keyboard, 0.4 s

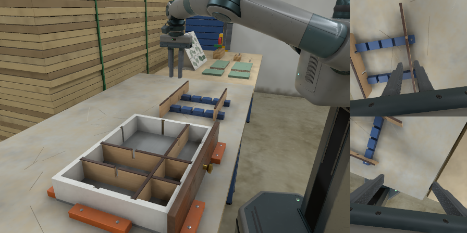R 261 184 1279, 0 100 0, 9 0 100, 128. L 7 280 1053, 1 100 0, -93 1 36, 30. Base. Camera 426, 1 42 91, 100 -1 0

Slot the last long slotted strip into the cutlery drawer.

L> w4
